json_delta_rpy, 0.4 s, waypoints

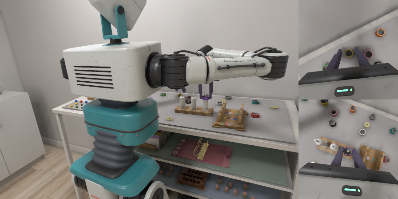R 498 -197 110, 41 11 -91, 25 -97 0, 37. L 725 46 56, 48 -13 -87, -26 -97 0, 54. Base. Camera -515 -503 476, 79 52 -33, 52 -85 -9

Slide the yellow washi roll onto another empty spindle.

{"right": {"position": {"x": 0.2, "y": 0.2, "z": -39.8}, "grip": 0.26}, "left": {"position": {"x": 0.1, "y": -0.1, "z": 0.0}}}
